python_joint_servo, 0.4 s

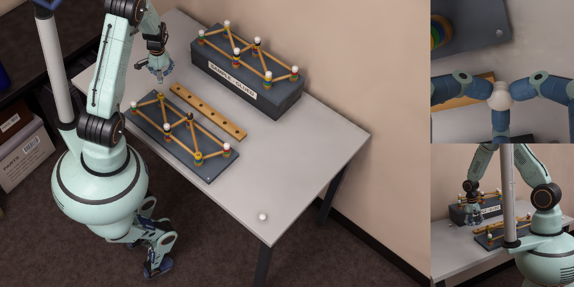R joints -40 29 118 -9 28 -13, 319 281 87, 0 1 -100, 49 87 1, 18, tips 0 -18 131, 14 8 131, -15 7 132. Torso joints 288. Base. Camera -190 -947 1576, 29 47 -83, 84 -53 -1
arm.servo_j([-0.691, 0.499, 2.051, -0.153, 0.492, -0.234])
arm.gripper.move(0.018)
arm.move_thumb(0.000, -0.018, 0.131)
arm.move_index(0.014, 0.008, 0.131)
arm.move_middle(-0.015, 0.007, 0.132)
torso.move(0.288)
base.move(0.000, 0.000, 0.000)

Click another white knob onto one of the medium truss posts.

arm.servo_j([-0.629, 0.342, 2.266, -0.158, 0.437, -0.287])
arm.gripper.move(0.003)
arm.move_thumb(0.000, -0.002, 0.119)
arm.move_index(-0.008, -0.006, 0.111)
arm.move_middle(0.009, -0.005, 0.110)
